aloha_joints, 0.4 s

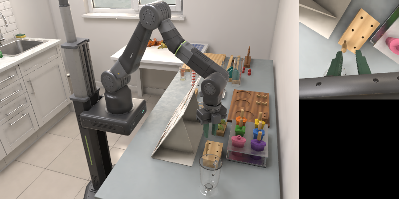R joints 13 45 75 0 61 36, 588 -193 1008, 0 1 -100, 76 64 0, 27. Torso joints 532. Base. Camera 705 -1079 1685, -34 80 -50, 93 36 -6
[0.235, 0.781, 1.302, 0.006, 1.058, 0.632, 0.24, 0.532, 0.000, 0.000, 0.000]

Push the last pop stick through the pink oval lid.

[0.259, 0.793, 1.327, 0.001, 1.022, 0.610, 0.24, 0.532, 0.000, 0.000, 0.000]
